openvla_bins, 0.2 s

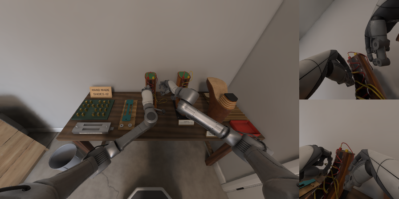R 76 -68 721, -56 26 79, -17 -97 20, 6, tips 17 35 122, 19 66 124, 7 47 80, -11 44 72. L -11 -67 721, -8 -37 93, 17 91 37, 0, tips 19 -45 123, 20 -57 125, 7 -47 71, -11 -46 63. Base. Head 0 42. Camera 617, 0 -74 -67

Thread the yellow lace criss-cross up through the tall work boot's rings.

127 127 129 135 127 127 13 128 128 128 128 128 128 128 128 128 128 128 128 129 125 130 138 121 120 0 128 128 128 128 128 128 128 128 128 128 128 128 128 128 128 128 128
